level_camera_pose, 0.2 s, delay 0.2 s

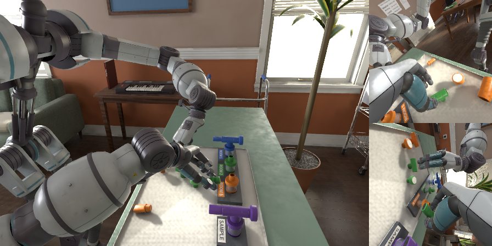R 72 446 530, 70 71 -10, 14 0 99, 11, tips 22 36 153, 23 79 155, 9 55 79. L -15 496 719, 0 100 0, 51 0 86, 42, tips 21 -27 154, 30 -89 155, 6 -89 154. Base. Camera 592, -1 43 90, 100 3 0
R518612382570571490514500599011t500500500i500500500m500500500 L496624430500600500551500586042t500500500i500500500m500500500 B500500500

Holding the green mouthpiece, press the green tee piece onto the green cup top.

R518611382570571490514500599000t500507498i501493498m500499501 L495626430500600500551500586041
